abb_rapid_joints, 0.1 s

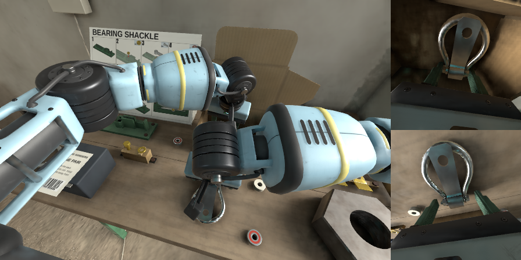R joints 125 9 -95 111 -108 88 -77, 446 29 821, 31 0 -95, 1 100 1, 86. L joints 126 8 -96 68 -99 82 -124, 642 27 835, 24 6 -97, 9 99 8, 58. Torso joints 310. Base. Head 14 44. Camera 224 20 1214, 70 18 -70, 24 -97 0
T_ROB_R: MoveAbsJ [124.7,9.3,-95.4,110.8,-108.3,88.3,-76.8], vmax, fine, tool0;
T_ROB_R: g_MoveTo 86.0;
T_ROB_L: MoveAbsJ [126.2,7.6,-96.1,68.4,-99.3,81.7,-123.6], vmax, fine, tool0;
T_ROB_L: g_MoveTo 57.8;
Set_torso [309.7];
Set_base [0.0,0.0,0.0];
Set_head [14.1,44.1];

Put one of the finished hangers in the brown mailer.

T_ROB_R: MoveAbsJ [124.6,9.4,-95.5,110.9,-108.4,88.3,-76.8], vmax, fine, tool0;
T_ROB_L: MoveAbsJ [125.1,7.0,-96.4,66.8,-98.9,81.7,-124.6], vmax, fine, tool0;
T_ROB_L: g_MoveTo 48.2;
Set_base [-0.1,0.2,0.0];
Set_head [14.0,44.0];
